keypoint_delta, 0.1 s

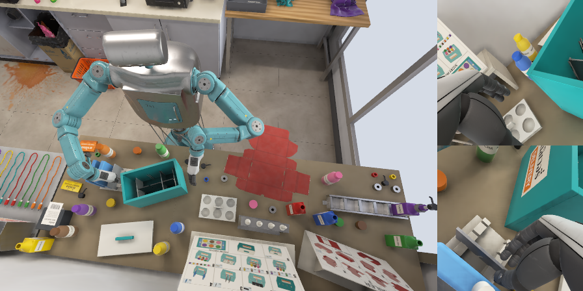R -606 1076 249, -42 91 5, 90 42 -11, 16, tips 15 31 125, 21 62 126, 4 62 125. L -126 969 258, 0 100 0, 12 0 99, 96, tips 15 12 123, 21 -106 124, 4 -106 125. Base. Camera 1205, -1 93 38, 100 1 0

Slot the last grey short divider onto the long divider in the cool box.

R500514500496498500504501499t500500500i500500500m500500500
